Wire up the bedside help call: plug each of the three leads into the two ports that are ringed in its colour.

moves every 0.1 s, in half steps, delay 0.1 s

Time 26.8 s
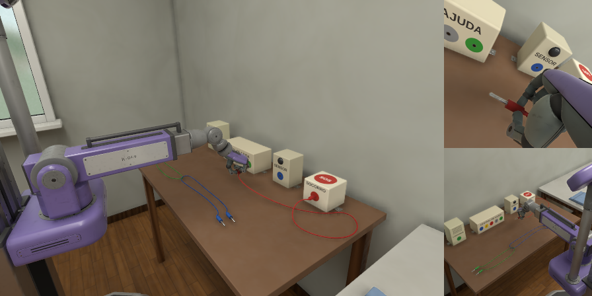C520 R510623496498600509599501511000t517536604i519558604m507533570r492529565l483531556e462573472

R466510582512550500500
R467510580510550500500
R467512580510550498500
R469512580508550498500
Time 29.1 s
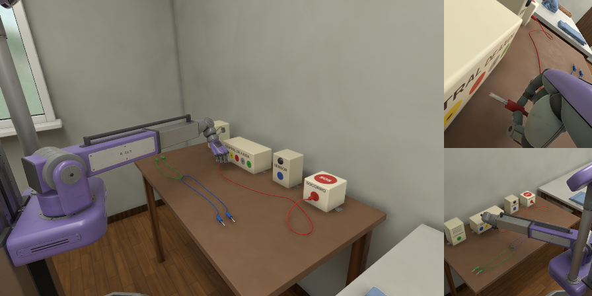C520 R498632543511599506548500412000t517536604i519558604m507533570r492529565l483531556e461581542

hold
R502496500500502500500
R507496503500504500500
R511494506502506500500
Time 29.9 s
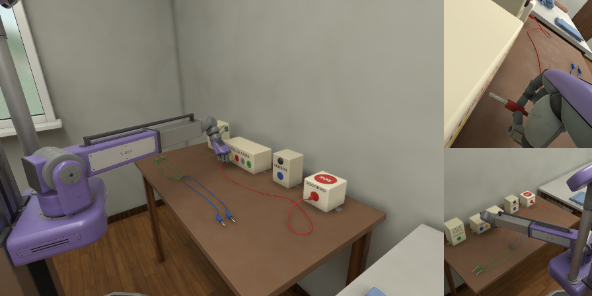C520 R501632545511599507543501410000t517536604i519558604m507533570r492529565l483531556e465581545

R509496504
R511496506
R513496505
R514496507
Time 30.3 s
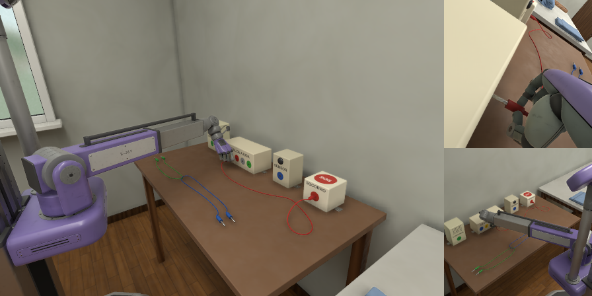C520 R504631547511599507543501410000t517536604i519558604m507533570r492529565l483531556e467580547

R514496507
R513496512
R515498513
R517498513t505517489r500500498
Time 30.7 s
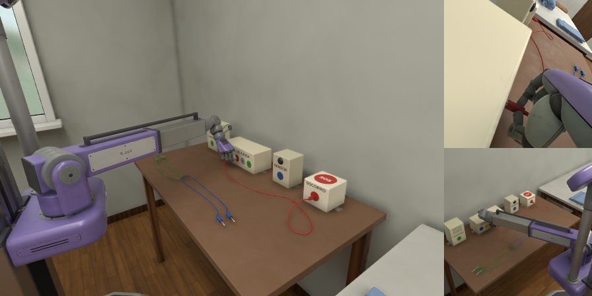C520 R506631549511599507543501410000t517537604i519558604m507533570r492529565l483531556e470580549

R518498511
R521498512
R523500514t504516490i504483488
R519500513
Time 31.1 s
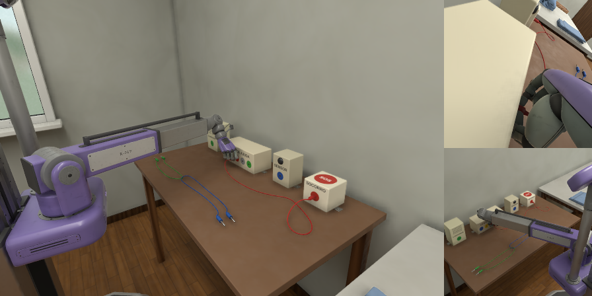C520 R509631550512599507543501410000t516537603i519559604m507533570r492529564l483531556e472580551

R514498507
hold
R511500506
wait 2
R505500503
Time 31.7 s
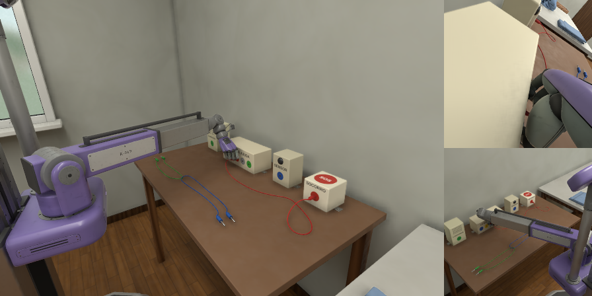C520 R509631551512599507543501410000t515537603i519559604m507533570r492529564l483531556e473580551

R500500498
R497500496
R495498495
hold
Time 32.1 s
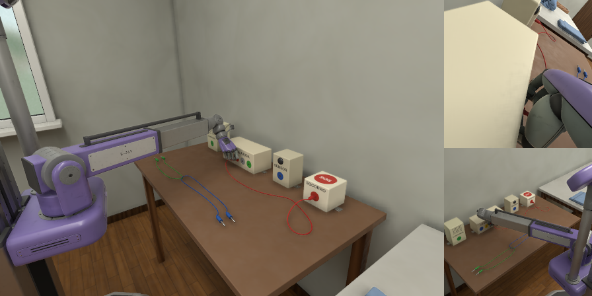C520 R509631550512599507543501410000t517537604i519559604m507533570r492529564l483531556e472580550

hold
R497498496
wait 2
R500498498t501509495i502491494r500500499
Rt499500500i500500501r500500501
Rt500499500i500501500r499500500
Rr500500499
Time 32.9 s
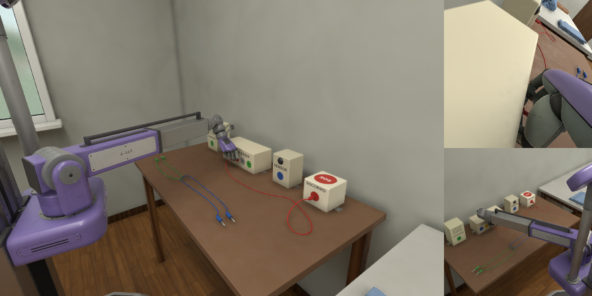C520 R509631550511599507543501410000t517535604i519561605m507533570r492529565l483531557e472580550

Rt500499500r500500499
Rt500498500i500501500
Rt500495501i499505501m500500501r500500501
Rt500493500i499506501m500501508r500500503l499501504
Rt500495499m500502509r499502509l500500505
Rt500499500i500501500m499502509l500500507
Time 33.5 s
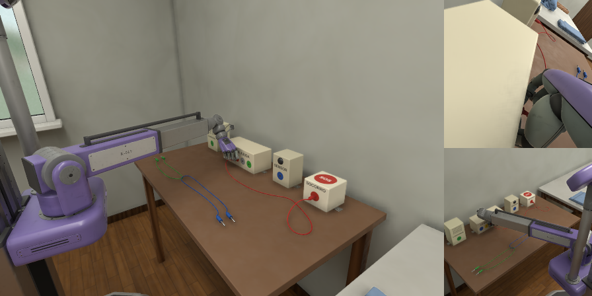C520 R509631550511599507543501410005t517529604i518566605m507533575r492529567l482532559e472580550

R497492496500498500500t500501500m500501504r499502508l500500510
R493484495500494500500m500501503r500501505
R481472496500488500500m500501503
R463464499502478500500
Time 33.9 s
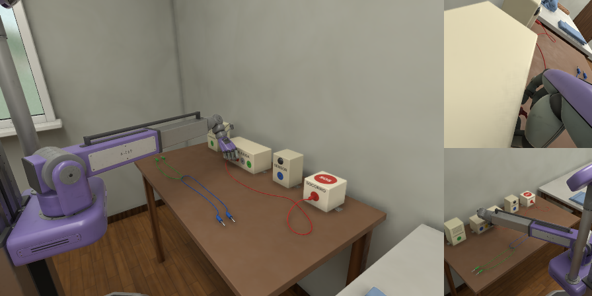C520 R508629550511599507546501411006t517529604i518566605m507535581r491531577l482531568e470578549

R442462504502468500500m500501503l500501502
R422470510500460498500m500501503
R411482516500458498500
R404492521502458498500m499501502
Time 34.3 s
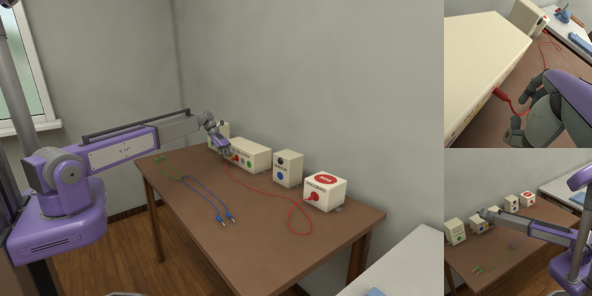C520 R495623552510599509565501424007t517529604i518566605m507536585r491531578l482532570e453573544

R405496523502460500500
R403502524502460500500m500500501
R403504526502462500500m500500501
R403506526502462500500
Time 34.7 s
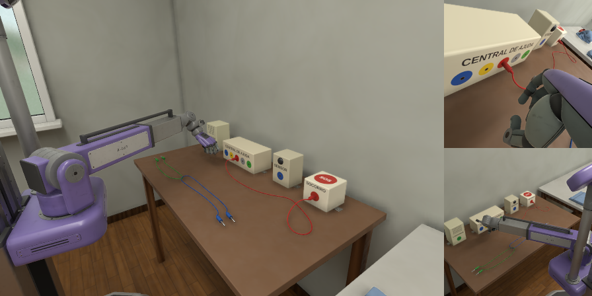C520 R476623557508599513584500445007t517529604i518566605m506536586r491531578l482532570e432574540

R403506526500462500500
R401506526500462500500
R401504526502464502500
R403504526502464502500
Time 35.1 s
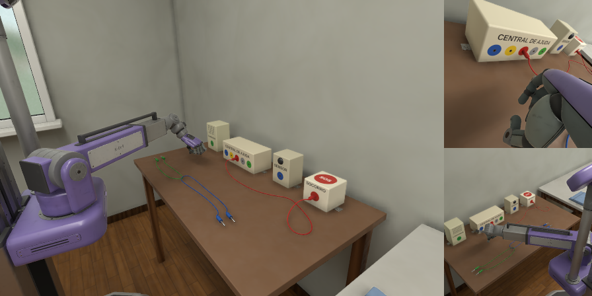C520 R456625563505599514595500470007t517529604i518566605m506536587r491531578l482532570e414575537

R403502526502462502500
R404502528502462500500
R404502528502462502500
R405502525502462502500
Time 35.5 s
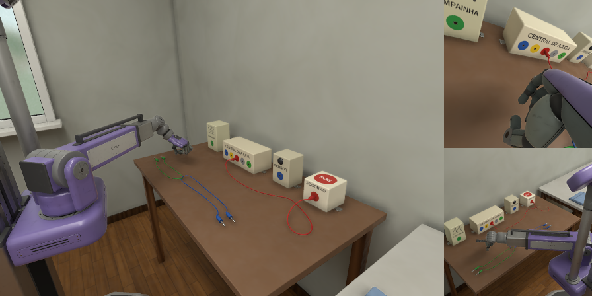C520 R436626570501599516600499495007t517529604i518566605m506536587r491531578l482532570e399576534

R405502525502460502500
R407504525502460500500
R409508526502460502500
R417512525500462502500
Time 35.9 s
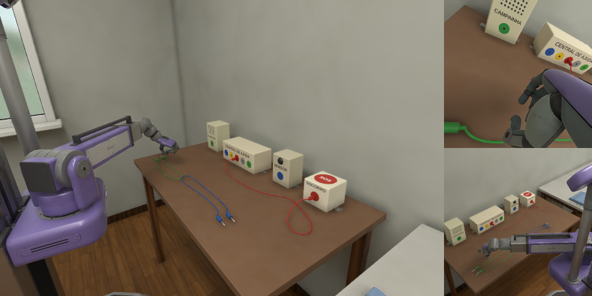C520 R416627575497599516597499523007t517529604i518566605m506536587r491531578l482532570e387577532

R429516522500464502500
R445520519502468502500
R462520514502476502500
R477520509502484502500
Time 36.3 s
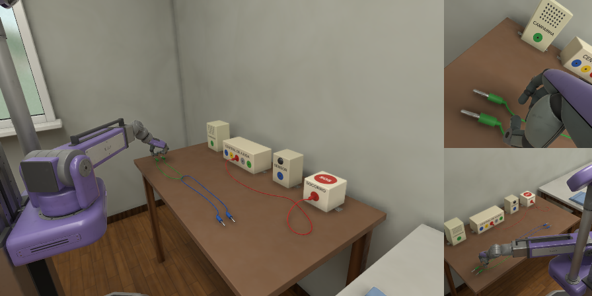C520 R403631580493599515589500545007t517529604i518566605m506536587r491531578l482532570e381581531

R489516506500488500500
R496510503
hold
hold
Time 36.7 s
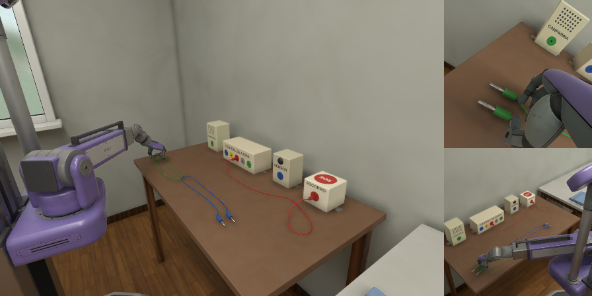C520 R400634582492599515586500551007t517529604i518566605m506536587r491531578l482532570e380583532

hold
R498502500500498502500
R495508503
R493516504500496502500
R493520504
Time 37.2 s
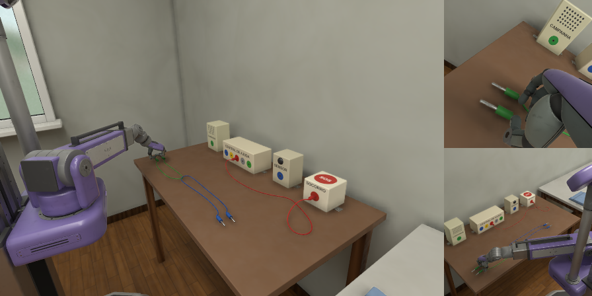C520 R400635582491598515585500552007t517529604i518566605m506536587r491531578l482532570e380584532

R495522503500496500500
R496520503t500502500i500498500
R498516500t500505500i500495499
R500512500
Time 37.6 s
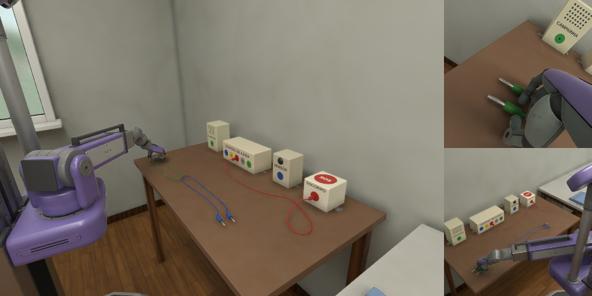C520 R398639583490598515584500554005t517530604i518565605m506536587r491531578l482532570e380588532

R500508500i501495499
Rt500502500i501495499
Rt500500501i500498499
Rt501503498i501495497m500499498r500500498l500500499
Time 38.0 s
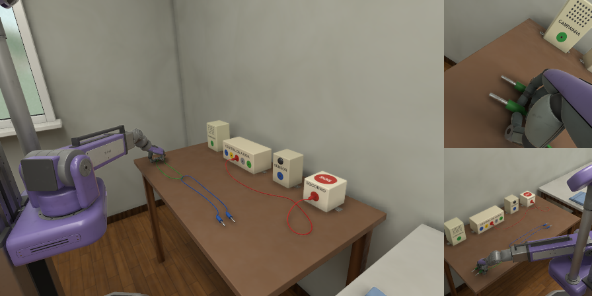C520 R398641583490598515584500554000t517534604i519560604m506536587r491531578l482532570e380588533

Rt501510494i502489493m500498496r500499496l501499497
Rt502515491i503484489m500498496l502499496
R502496498m500498496r500499496l502500496
R502488498t502515492i503485491m500498496r500499496l502500496
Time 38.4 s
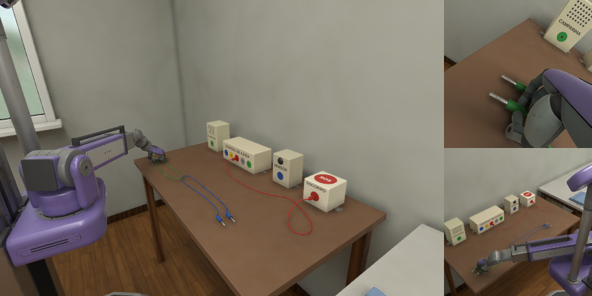C520 R398641583490598515584500554000t518536603i520558603m506534583r492530575l483531566e380588533

R500478498i502486492m501499496r500499496l501499496
R500470498t501510495i501490495m501499496r500499496l501499496
R500472498t501507496i501492496m500499496r500499496l500499496
R502478500m500499496r500499496l500500497
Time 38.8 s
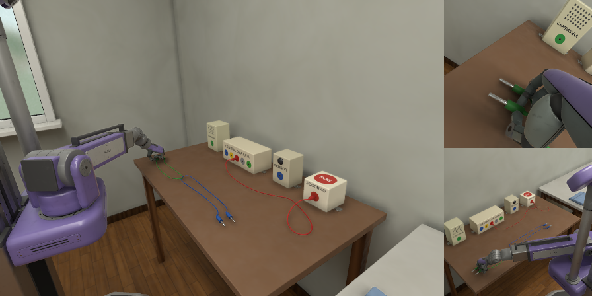C520 R398637583490598515584500554000t518536604i519558604m507533578r492529571l484530561e380585532

Rm500499496r500499496l500500498
Rm500499496r500500496l500501498
R500498498
Rm500500497r500500497
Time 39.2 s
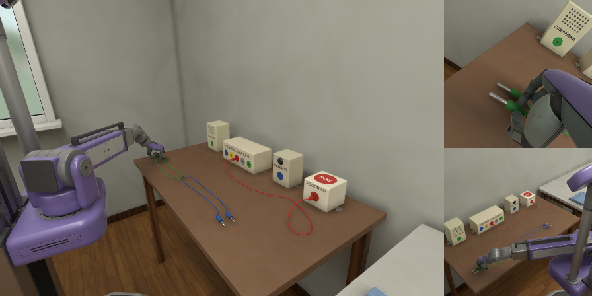C520 R398635583490598515584500554000t518536604i519559604m507531572r492529566l483531557e380584533

hold
R504494497500504500500m500501498r500500497
R505486495502508500500
R518476486502516500500
R538472474500524502500
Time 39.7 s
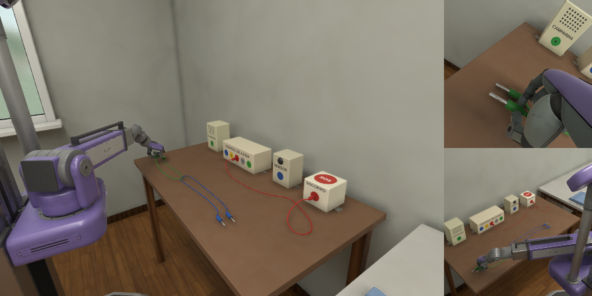C520 R399633583491598516586500551000t518536604i519559604m507532570r492528564l483531557e380582532

R562472461500532502500
R582478449500538500500
R592482443500540500500t500509493i502490494
R596486440500538500500t501511492i503489493
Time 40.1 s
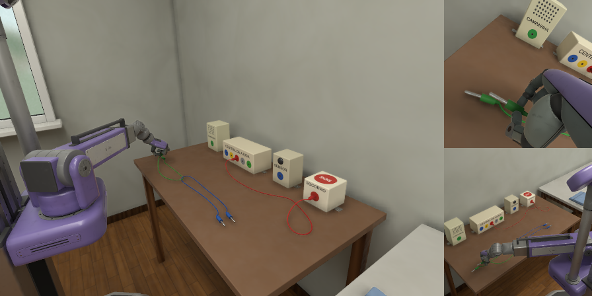C520 R412629574494598518595501530000t518536604i519559604m507532570r492528564l483531557e388578528

R600490441500538500500t501513491i503487491
R600492441500538498500t501514491i500485490
R600492441500538498500t503516489i498485489
R600492439500536498500t504517489i502484489
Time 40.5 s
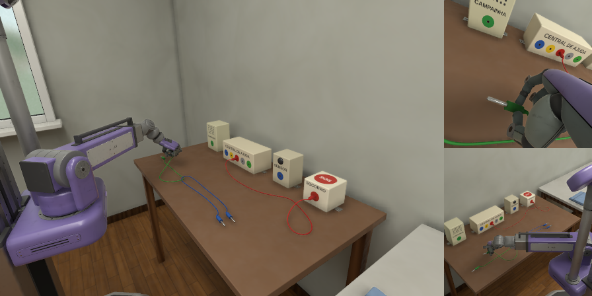C520 R432627563498598519600501504000t517536604i520558604m507532570r492528564l483531557e400577523

R600494439500536500500t503517488
R600494441500538500500
R600496441500538498500
R598496439500538498500
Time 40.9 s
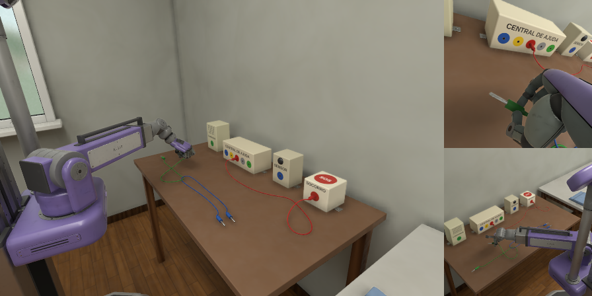C520 R452626551503598520598502479000t518536604i519558604m507532570r492528564l483531557e414576519

R598498439500538498500
R598498439500538498500
R596502442500538498500
R596504440500540500500
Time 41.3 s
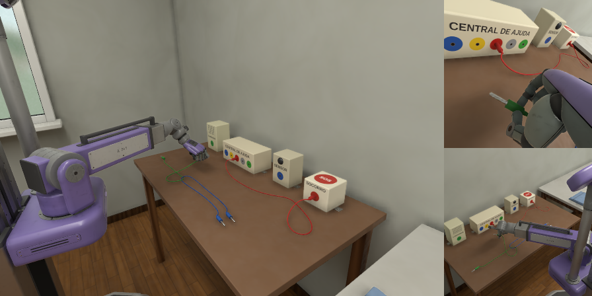C520 R471625538508598518589501454000t518537604i519558604m507532570r492528564l483531557e430576517

R597506444500540500500
R597508444500542498500
R592512449500540498500
R587514454500538498500
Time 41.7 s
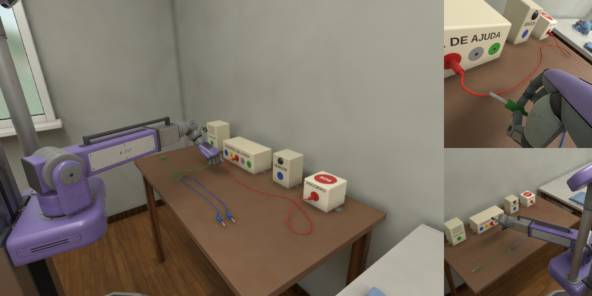C520 R491627527513598516573501431000t518537604i519558604m507532570r492528564l483531557e448578515

R578516464500534498500
R566514474500530498500
R552512485500524498500t502515489i503486491
R536508497500516500500t501511493i502490495m500500499l501500500
